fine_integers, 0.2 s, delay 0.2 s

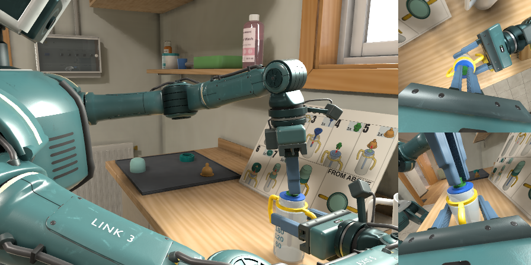R 533 -52 965, -30 95 -9, 95 30 1, 59. L 536 -53 1027, 11 -7 -99, -42 -91 2, 12. Base. Camera 230 -571 1244, 22 96 -19, 97 -22 0
53278,-5204,96469,-10341,-14174,-9525,5898,53596,-5319,102733,30167,-6548,1982,1158,0,0,0

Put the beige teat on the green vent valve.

53282,-5207,96478,-10339,-14165,-9533,4633,53589,-5320,102730,30167,-6548,1977,2758,-16,-12,1
